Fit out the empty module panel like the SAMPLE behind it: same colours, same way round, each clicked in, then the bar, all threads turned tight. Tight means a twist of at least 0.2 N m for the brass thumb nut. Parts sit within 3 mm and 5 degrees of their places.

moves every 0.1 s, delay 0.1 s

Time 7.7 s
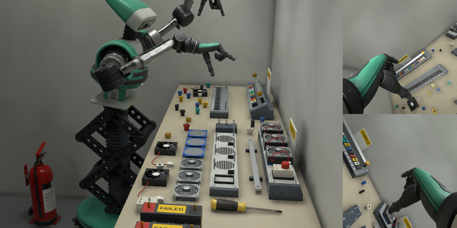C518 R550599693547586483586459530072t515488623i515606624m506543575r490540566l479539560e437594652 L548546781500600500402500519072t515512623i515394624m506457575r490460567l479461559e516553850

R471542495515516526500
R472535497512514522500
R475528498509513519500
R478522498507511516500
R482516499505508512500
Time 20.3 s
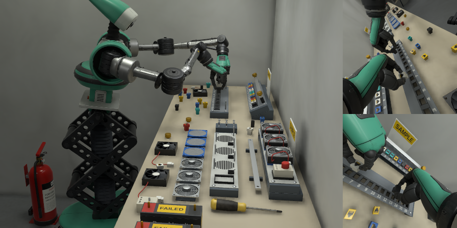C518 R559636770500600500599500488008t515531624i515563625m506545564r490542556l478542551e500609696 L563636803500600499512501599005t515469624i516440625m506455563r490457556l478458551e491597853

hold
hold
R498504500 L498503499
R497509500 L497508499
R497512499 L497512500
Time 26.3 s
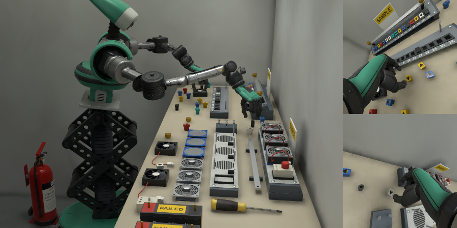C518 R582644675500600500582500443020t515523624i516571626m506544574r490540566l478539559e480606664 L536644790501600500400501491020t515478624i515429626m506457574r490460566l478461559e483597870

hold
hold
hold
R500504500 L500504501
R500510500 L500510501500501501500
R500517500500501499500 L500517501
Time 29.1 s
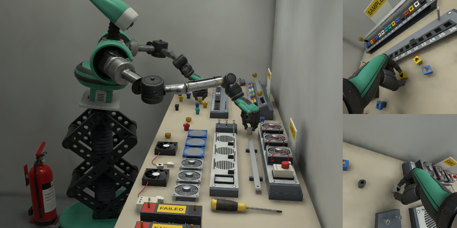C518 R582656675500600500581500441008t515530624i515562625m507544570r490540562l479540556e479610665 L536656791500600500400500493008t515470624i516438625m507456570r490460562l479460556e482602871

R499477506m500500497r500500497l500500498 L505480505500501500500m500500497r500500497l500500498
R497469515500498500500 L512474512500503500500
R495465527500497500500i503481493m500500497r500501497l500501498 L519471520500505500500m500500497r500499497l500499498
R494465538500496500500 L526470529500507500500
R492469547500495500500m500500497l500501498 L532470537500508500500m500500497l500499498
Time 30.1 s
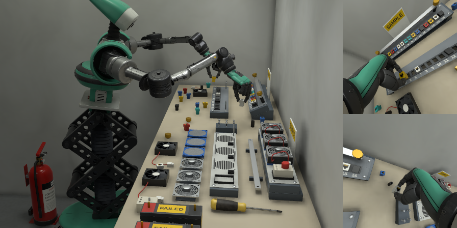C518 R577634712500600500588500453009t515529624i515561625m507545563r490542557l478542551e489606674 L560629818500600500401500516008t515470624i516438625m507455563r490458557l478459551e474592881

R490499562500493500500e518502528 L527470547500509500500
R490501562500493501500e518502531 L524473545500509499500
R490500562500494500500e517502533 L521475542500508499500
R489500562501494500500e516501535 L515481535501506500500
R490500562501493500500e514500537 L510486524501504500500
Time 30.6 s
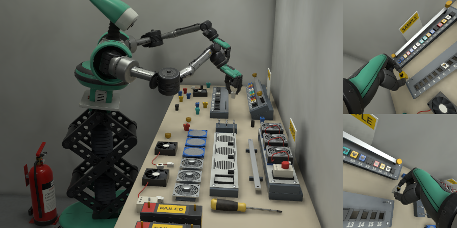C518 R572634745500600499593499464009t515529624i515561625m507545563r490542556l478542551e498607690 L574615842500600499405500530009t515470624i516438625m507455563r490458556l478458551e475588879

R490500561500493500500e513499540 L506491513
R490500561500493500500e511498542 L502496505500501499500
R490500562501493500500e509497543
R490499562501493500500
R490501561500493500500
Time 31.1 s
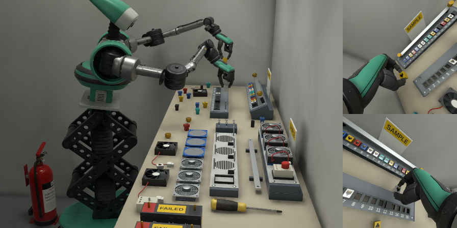C518 R567634778500600500597500476009t515529624i515561625m507545563r490542556l478542551e504606712 L576612846500600500406500533009t515470624i516438625m507455563r490458556l478458551e476587878

R490505559500494500500
R491511553500495500500
R492517544501495499500
R494520532501496499500e496500522
R496519520e498496512
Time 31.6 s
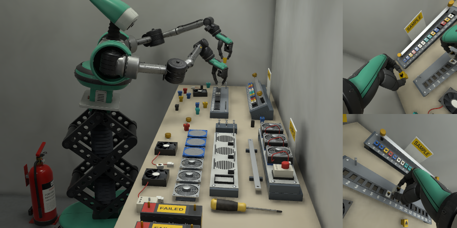C518 R563640806500600500599500486009t515529624i515561625m507545563r490542556l478542551e503606732 L576612847500600500405500533009t515470624i516438625m507455563r490458556l478458551e476587878

R499512509500499500500e499495506
R499505503
hold
hold
R500500499
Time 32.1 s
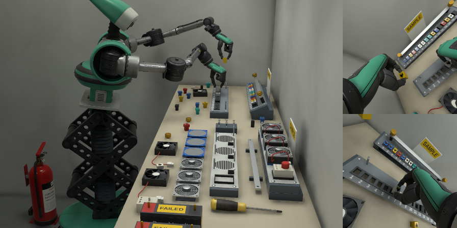C518 R562644809500600500599500487009t515529624i515561625m507545563r490542556l478542551e502604734 L576612846500600500405500533009t515470624i516438625m507455563r490458556l478458551e476587878

hold
R500500500
R500503500500500499500
R500507501500500498500e501498498
R500510501500500498500e501497498
R501509500e501498499
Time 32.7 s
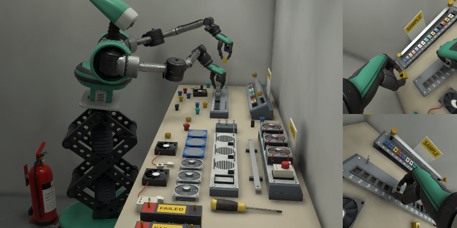C518 R563647810502600500599498487009t515529624i515561625m507545563r490542556l478542551e503604734 L576612846500600500405500533009t515470624i516438625m507455563r490458556l478458551e476587878

R500508500
R500507500
hold
hold
hold
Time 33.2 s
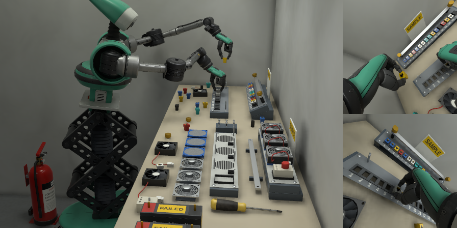C518 R563649810502600500599498487009t515530624i515561625m507545563r490542556l478542551e503605733 L576612846500600500405500533009t515470624i516438625m507455563r490458556l478458551e476587878

R500505500t501525491i504477490
R499508500t504536484i507467483
R499512499499500500500t504537483i507465482
R499517499
R500519500r500501500
R500522500e499504500
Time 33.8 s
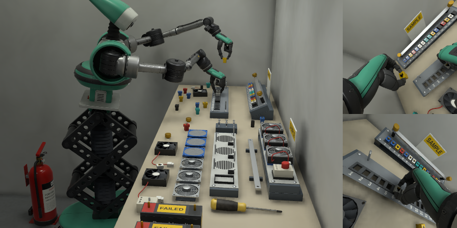C518 R562652810503600500599497487008t514531624i516561625m507545563r490542556l478542551e502606734 L576611846500600500405500533009t515470624i516438625m507455563r490458556l478458551e476587878

R500522499e500502500 L502501501
hold
hold
hold
Lt503481494r500499500
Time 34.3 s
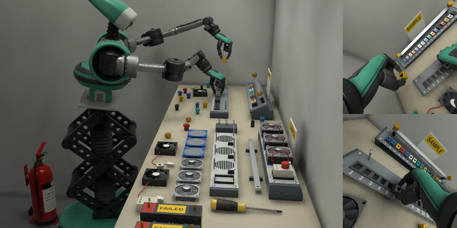C518 R562653810504600500599496487007t514531623i516562625m507545563r490543556l478542551e503605734 L575611846500600500405500533009t515470624i516438625m507455563r490458556l478458551e476587878

hold
R501517499t504528489i505472487
R501509499t501510497i501490497
R500501500t500499500i500501500
R501496500i500501500
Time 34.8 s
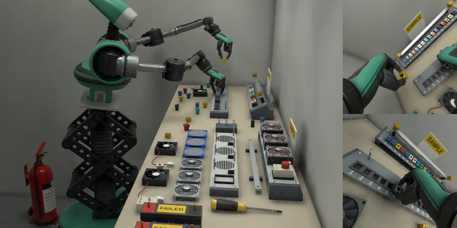C518 R562653810503600499599497487009t514530624i515563625m507545563r490543556l478542551e503605734 L576612847500600500405500533009t516470624i516438625m507455563r490457556l478458551e476588878

R500491498t500499500i500501500
R498484493t500499500i500502500
R496479486500499500500t501496500i500505500m500500502r500499501l500499501
R494481474500498500500t501494500i500507500m500501504r500500503l500500503
R492484462500497500500m500498507r500498506l501498505e505496455 L500501498
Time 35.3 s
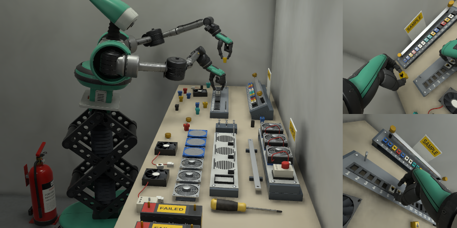C518 R561645804503600499599497489017t514525624i515568625m507545565r490542557l478541552e504603726 L576611847500600500405500533009t516470624i516438625m507455563r490457556l478458551e476587878

R490487451500496501500m499498508r500499503l500499503e503496445 L501505493
R487489444500496501500m499498507r500497504l501498504e498498439 L502510485
R486490441500496501500r500499505e492499438 L503518474
R486491441500496501500l501499503e486499440 L503525463
R488491446500496501500t501500501r500500502e483498447 L504532455
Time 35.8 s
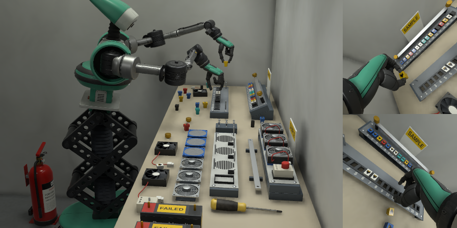C518 R555639776503600500600497496020t514522624i515572625m506543573r490540565l479539558e501601696 L577619836500600500405500533009t516470624i516438625m507455563r490457556l478458551e478590876

R489493453499496502500m500501501r500500501l500500501e482498454 L505535451
R492495466 L505533453
R495497478500499501500 L504529459
R498498490500499500500 L503522470500500500500
L502514480
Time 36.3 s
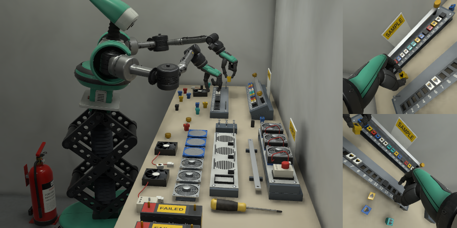C518 R551637760501600500600499499020t515522625i515572625m506544574r490540566l478539559e495601681 L578634815500600500406500533009t516470624i516438625m507455563r490457556l478458551e483594869

R499500500 L501506490
L500502497
hold
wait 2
B499495502
B496488506
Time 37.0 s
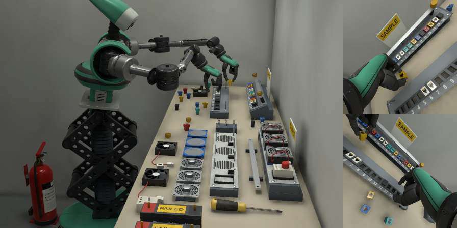C518 R551637760501600500600499500020t515522625i515572625m506544574r490540566l478539559e494601680 L579636812500600500406500533009t516470624i516438625m507455563r490457556l478458551e485596866

B493478511
B490470514
B488462517
B487456520
B486451523
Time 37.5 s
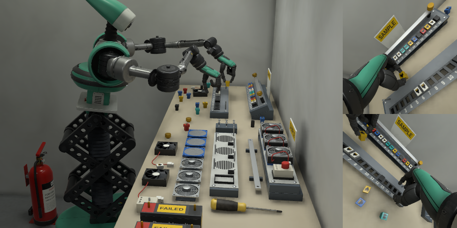C518 R548637752501600500600499505020t515522625i515572625m506544574r490540566l478539559e496601667 L573636805500600500404500528009t516470624i516438625m507455563r490457556l478458551e476596853

L500500499 B485449525
B484448525
B484448524
B485450523
B486454522
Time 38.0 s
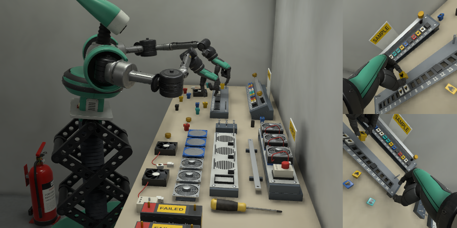C518 R544637736501600500599499514020t515522625i515572625m506544574r490540566l478539559e499601647 L565636791500600500402500520009t516470624i516438625m507455563r490457556l478458551e463596830

B488460519
B490467516
B492475512
B495484508
B498493503
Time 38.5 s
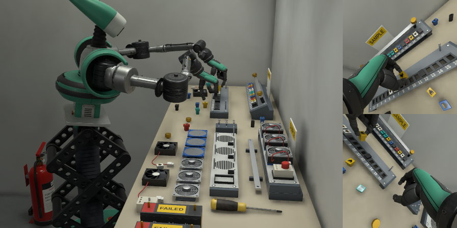C518 R542637725501600500598499519020t515522625i515572625m506544574r490540566l478539559e502601636 L560636781500600500401500514009t516470624i516438625m507455563r490457556l478458551e457596817

hold
hold
hold
hold
hold
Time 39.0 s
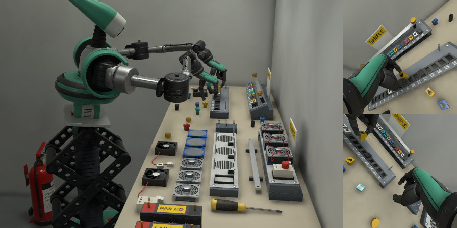C518 R542637725501600500598499520020t515522625i515572625m506544574r490540566l478539559e503601636 L560636781500600500401500513009t516470624i516438625m507455563r490457556l478458551e457596816

hold
hold
hold
L500504501
L499508502
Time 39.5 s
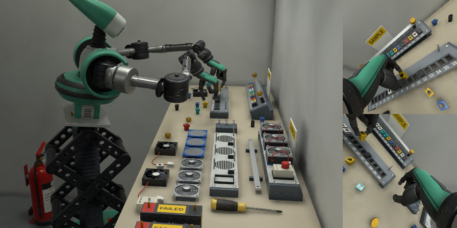C518 R542637725501600500598499520020t515522625i515572625m506544574r490540566l478539559e503601635 L560636781500600500401500514009t516470624i516438625m507455563r490457556l478458551e457596816

L499511503
L499512503
L499512503
L500511502
L500506501
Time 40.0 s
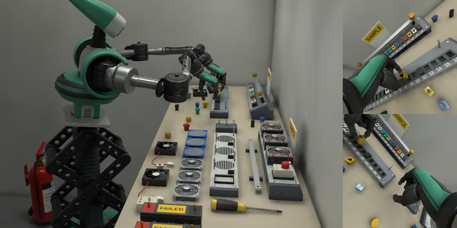C518 R542637725501600500598499520020t515522625i515572625m506544574r490540566l478539559e503601635 L559642782500600500401500514009t516470624i516438625m507455563r490457556l478458551e456599817

hold
Lt501481494
hold
hold
L500502500
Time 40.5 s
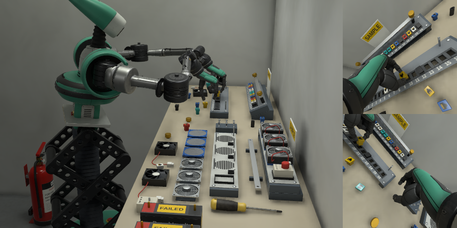C518 R542637725501600500598499520020t515522625i515572625m506544574r490540566l478539559e503601635 L559643782500600500401500514009t515470624i516438625m507455563r490457556l478458551e456599817

L500505500501499500500
L500508500
L500508500
L500508500
L500507500
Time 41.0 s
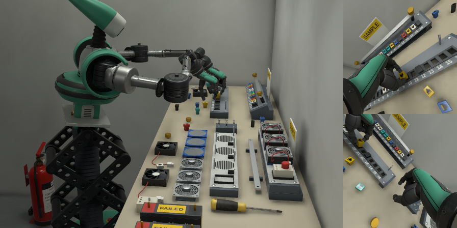C518 R542637725501600500598499520020t515522625i515572625m506544574r490540566l478539559e503601635 L559647783500600501401500513009t515470624i516438625m507455563r490457556l478458551e456601817

L500506500
L500505500
hold
hold
hold
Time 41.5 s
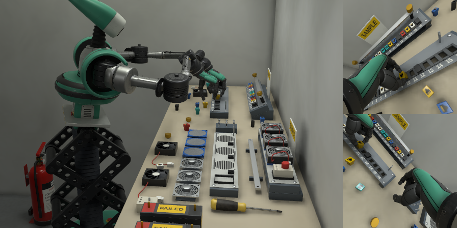C518 R542637725501600500598499520020t515522625i515572625m506544574r490540566l478539559e503601635 L559649783500600501401500513009t515470624i516438625m507455563r490457556l478458551e456601817

L499505500t504472489i505527488m500501501l500500501
L499508500t505465484i506532483
L499512501t505464484i507534483
L499517501l501500500
L500520501m500499499
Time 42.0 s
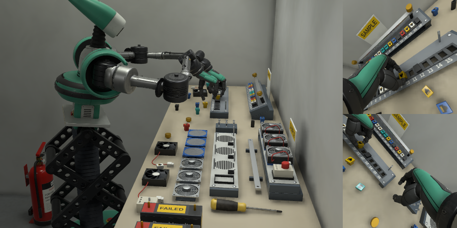C518 R542637725501600500598499520020t515522625i515572625m506544574r490540566l478539559e503601635 L559651783501600501401500513007t515469624i515438625m507456563r490457556l478458551e456603817

L499522501
L499522501
hold
L500518501
hold
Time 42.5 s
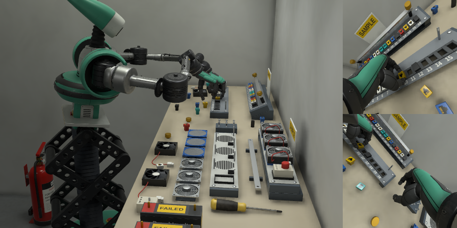C518 R541636725502600500598498520020t515522625i515572625m506544574r490540566l478539559e503601635 L559653782502600501401502513008t515469624i515438625m507455562r490457556l478458551e456604817

hold
R502501499500495500500 L500509501t502481494i503519493
R500502497500489500500 L500500501t500501500i500501500e500495501
R497502493500480500500 L500495501i500499500e500493501
R493502490500471500500 L498489500t500501500i500499500
R489501486500464500500 L491483497t500501500i500498500
